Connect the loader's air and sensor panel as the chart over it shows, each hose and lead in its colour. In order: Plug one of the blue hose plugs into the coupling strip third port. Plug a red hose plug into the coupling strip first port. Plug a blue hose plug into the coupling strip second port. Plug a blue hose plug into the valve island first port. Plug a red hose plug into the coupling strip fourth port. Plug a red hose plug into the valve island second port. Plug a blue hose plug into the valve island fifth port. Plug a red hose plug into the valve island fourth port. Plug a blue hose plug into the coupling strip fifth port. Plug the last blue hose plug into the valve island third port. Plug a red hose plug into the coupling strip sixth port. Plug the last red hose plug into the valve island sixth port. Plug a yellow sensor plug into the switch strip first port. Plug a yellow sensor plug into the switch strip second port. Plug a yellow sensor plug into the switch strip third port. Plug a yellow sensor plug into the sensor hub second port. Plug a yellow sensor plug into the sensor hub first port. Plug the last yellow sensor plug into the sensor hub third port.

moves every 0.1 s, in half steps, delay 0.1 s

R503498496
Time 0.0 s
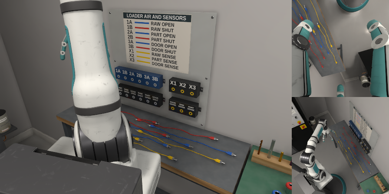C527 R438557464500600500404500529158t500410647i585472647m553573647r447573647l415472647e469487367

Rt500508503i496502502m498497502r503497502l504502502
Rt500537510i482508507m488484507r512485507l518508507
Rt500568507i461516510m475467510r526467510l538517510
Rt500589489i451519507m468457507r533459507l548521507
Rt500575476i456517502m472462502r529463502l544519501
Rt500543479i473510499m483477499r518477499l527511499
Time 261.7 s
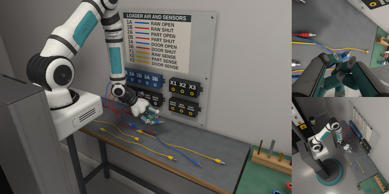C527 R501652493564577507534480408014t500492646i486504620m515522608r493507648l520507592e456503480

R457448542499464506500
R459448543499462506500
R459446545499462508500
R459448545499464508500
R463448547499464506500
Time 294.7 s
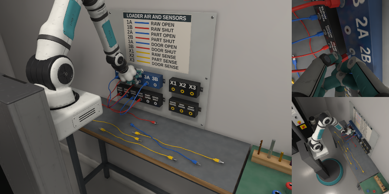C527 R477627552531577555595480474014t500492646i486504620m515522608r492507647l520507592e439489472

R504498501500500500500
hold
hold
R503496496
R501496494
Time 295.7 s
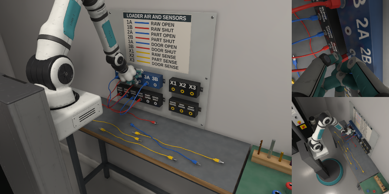C527 R477627552531578555594480474014t500492646i486504620m515522608r492507647l520507592e439489472

hold
R502498498
hold
hold
R505496497500498500500
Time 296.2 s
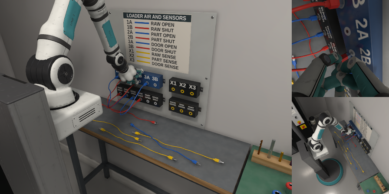C527 R477627552531578555595480474014t500492646i486504620m515522608r492507647l520507592e439489472

R508494497
R507494497500498500500
hold
R502498498t500506496r507497496
Rt500505496r510495494
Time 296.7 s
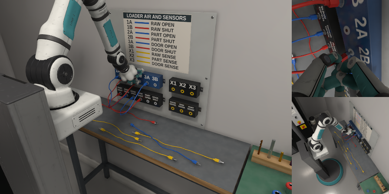C527 R478627552530578555595480476014t500492646i486504620m515522608r493507647l520507592e440489472

Rr513493492
Rr515490490
Rt500507495r514490490
Rt500509494r513489490
R505496507
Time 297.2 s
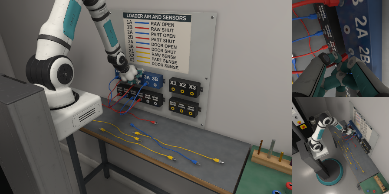C527 R478627552530578555595480475014t500491645i486504620m515522608r496508646l520507592e440489472

R510496516
R515494522
R517496523t500512492r501495498
R517496525t500515490r503494497
R515496522t500519488r506494496
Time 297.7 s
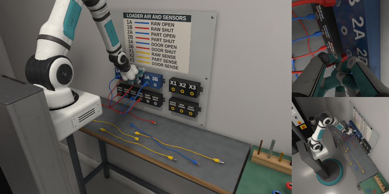C527 R480627554530578554595480476015t500490646i486504620m515522608r493506647l520507592e441490473

Rt500522486r511493494
Rt500524483r514493493
R509496507t500525482r516494492
R504496501
R504496499
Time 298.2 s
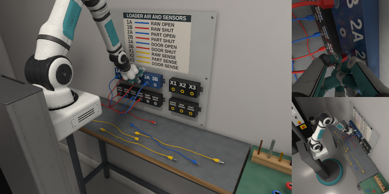C527 R479627554530579554595481476014t500493646i486504620m515522608r493509648l520507592e441490473

R506496501
hold
hold
Rt500486505r493505501
Rt500485503
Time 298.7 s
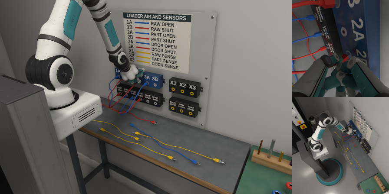C527 R479627554530578555595480476014t500493646i486504620m515522608r494510647l520507592e441490473

Rr492504500
Rt500485502r498502499
Rt500498499r502499499
Rt500507496r504498499
Rt500512495
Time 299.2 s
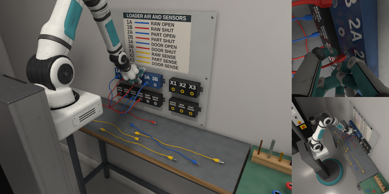C527 R480627555530578555595480476027t500479648i486504620m515522608r490513647l520507592e441490473

Rt500508496
hold
hold
R497490492
R496480483t500500501
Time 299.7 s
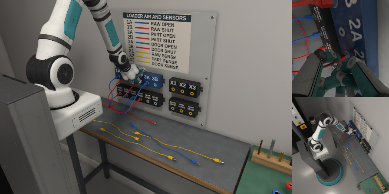C527 R479625554530578555595480476020t500487644i486504620m515522608r491512646l520507592e440489472

R499474467502494500500t500499501
R505474450502488500500
R515482442502484498500
R519494442502482498500
R518500444502480498500
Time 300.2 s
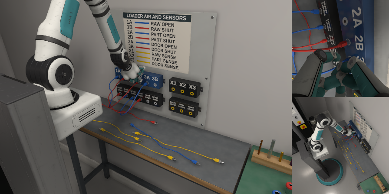C527 R482621541524576560597480488021t500486645i486504620m515522608r491511646l520507592e442484463

R519514438504476499500
R518534430506470499500
R514558429506464499500
R507578438508462499500
R502590446508464501500
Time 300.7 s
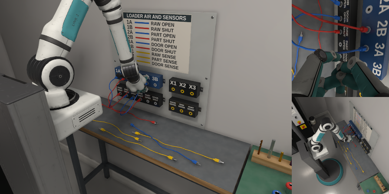C527 R485636524504572569596478517021t500486645i486504620m515522608r491511646l520507592e459491461

R500592447508464501500
R499590453508464501500
R496590459506464501500
R490588474504464501500
R483584493502464500500
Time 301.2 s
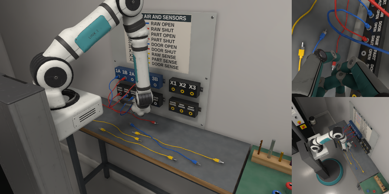C527 R483659515481568571587478545021t500486645i486504620m515522608r491511646l520507592e484515463

R476578511500464500500
R473570518500466498500
R477556517500474498500
R484536510498484500500
R491518505498492500500
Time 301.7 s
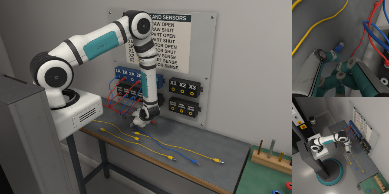C527 R477677518463568563571477567021t500486645i486504620m515522608r491511646l520507592e489533470

R496506501500496500500
hold
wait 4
R498498500
hold
hold
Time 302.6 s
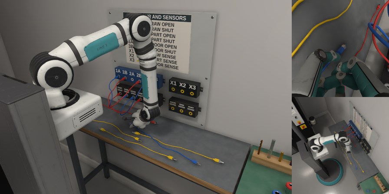C527 R476678519461568562570478568021t500486645i486504620m515522608r491511646l520507592e489534471

hold
R495508505500496498500
R492518515503492496500
R493522521503492496500
R493518519502492498500
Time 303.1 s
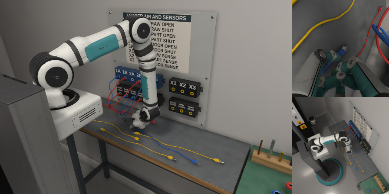C527 R475682523459568561566475571021t500486645i486504620m515522608r491511646l520507592e488538474

R495510509
hold
hold
R498506502
R495512505
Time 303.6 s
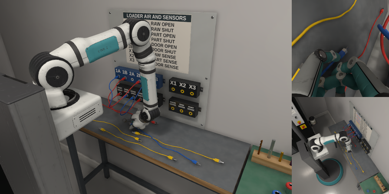C527 R474683524459568561565475572021t500486645i486504620m515522608r491511646l520507592e487540475

R493510507
R493506505500498498500
hold
R498498500500500500500
R500498498
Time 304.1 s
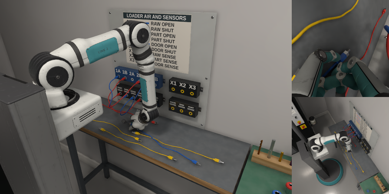C527 R473685525459568560564475573020t500486645i486504620m515522608r492511646l520507592e487542477

hold
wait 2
Rt500508500r505493499
hold
hold
Rt500510497r506491496
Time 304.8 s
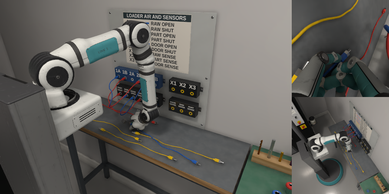C527 R473685525459568560564475572015t500491646i486504620m515522608r494509648l520507592e487542477

Rt500515492r506489494
Rt500517489r507487492
Rt500512491r507484490
Rt500509494r506483490
Rt500506495r504482490
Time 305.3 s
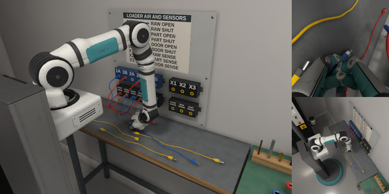C527 R473685525459568560564475572014t500494646i486504620m515522608r495510648l520507592e487542477

hold
hold
R500492498500502502500
R502484498497504504500
R508474501495508505500
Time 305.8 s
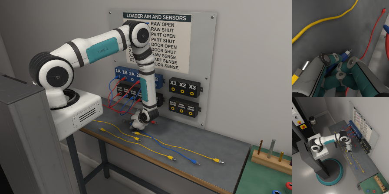C527 R474684525459568560566476572014t500492646i486504620m515522608r493508648l520507592e487540476

R514470502492514511500
R518474501488520514500
R522478501487524518500
R522480501487524520500
R524482502487526520500
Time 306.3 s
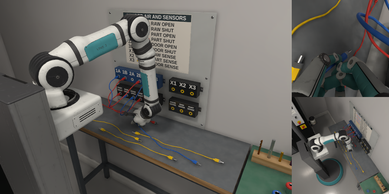C527 R478678526460569561579492561014t500492646i486504620m515522608r493508648l520507592e486535474

R524484502489526523500
R522484501489526523500
R516484500491528521500
R512484502493528519500
R508482503493528519500
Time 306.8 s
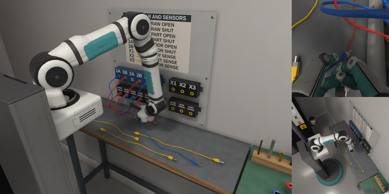C527 R484674527462567563591515538014t500492646i486504620m515522608r493508648l520507592e487532472

R505482505495530519500
R505482505497530520500
R506482503497530520500
R506482503497530520500
R506482503499530520500
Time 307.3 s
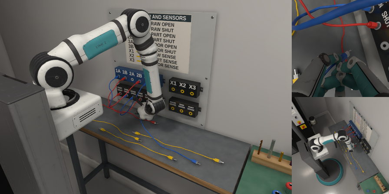C527 R486669529468564570593535510014t500492646i486504620m515522608r493508648l520507592e487529471

R503482505501530520500
R501480506501532518500
R497478510501532518500
R494474515504532517500
R493474521504530515500
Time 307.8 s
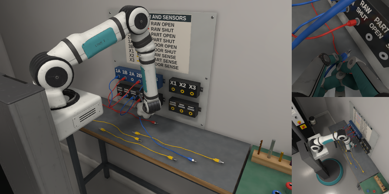C527 R487663532481558579583553481014t500492646i486504620m515522608r493508648l520507592e485526471

R495476523502526512500
R504482527503518508500
R508490529501510504500
R511496524
R508498513
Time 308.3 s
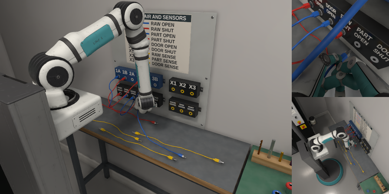C527 R488659539489556582575559470014t500492646i486504620m515522608r493508648l520507592e481524475

R505498505
hold
hold
hold
R502500500513502494500
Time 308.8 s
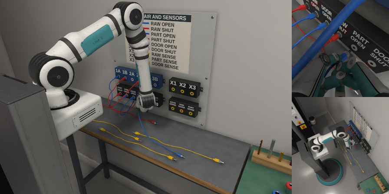C527 R489659541489556582575559470014t500492646i486504620m515522608r493508648l520507592e481524475

R504502503522502485500
R506500503516502488500
R504498503
R502498502
R502498502
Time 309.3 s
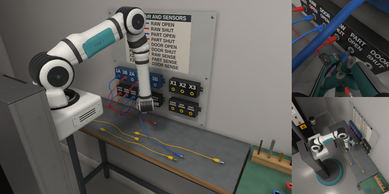C527 R490659542494547588579556475014t500492646i486504620m515522608r493508648l520507592e482529476

R502498502
R502498502
hold
hold
R507498507
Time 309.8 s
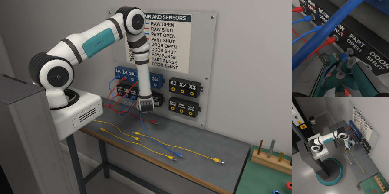C527 R491659543494547588579556475014t500492646i486504620m515522608r493508648l520507592e482529477

R514498516
R517498521
R517498521
R517496521t500507496r508498496
R515498518t500513491r513497494
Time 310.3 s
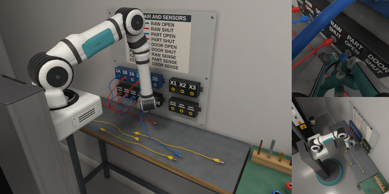C527 R493659545493548588579556476015t500491646i486504620m515522608r491506647l520507592e482530477

Rt500515490r516497492
Rt500517488r519494490
R505498505t500519487r519493489
R502498498t500519488r519494490
R503498496
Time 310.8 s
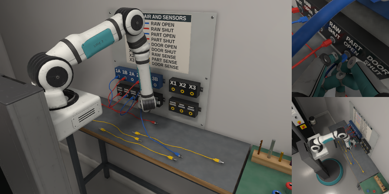C527 R492659546493548588579556476014t500493645i486504620m515522608r495510647l520507592e482530477

hold
R506496501
hold
Rt500493504r493500499
Rt500486503r488501500
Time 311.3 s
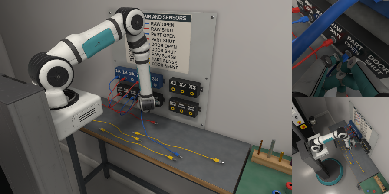C527 R492659545493548588579556475014t500495645i486504620m515522608r495512647l520507592e482529477

Rt500486503r486500500
Rt500485503r494500500
Rt500494500r503500500
Rt500503497r507500500
Rt500508496r506500500
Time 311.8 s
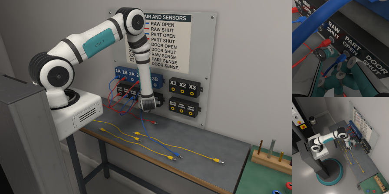C527 R493659546494547588579556475026t500481647i486504620m515522608r489512647l520507592e482529477

Rt500509495
Rt500506496r502499500
hold
hold
R501492490
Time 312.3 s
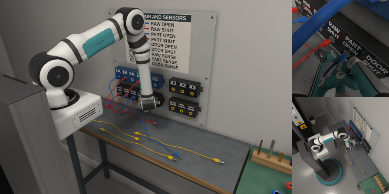C527 R493659546494547588579556475019t500488642i486504620m515522608r491512647l520507592e482529477

R505486481t500500501r501500499
R511478467498506498500t500499501
R514474458497512493500t500499502
R515476454493520491500t500498502
R517480454490526488500
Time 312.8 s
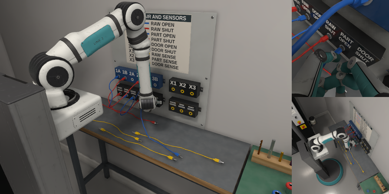C527 R496654537504550587579552467020t500487644i486504620m515522608r492511646l520507592e482522472

R515482456488530486500
R514482458486532486500
R515484456486534488500
R513486455486534488500
R515488456483534489500
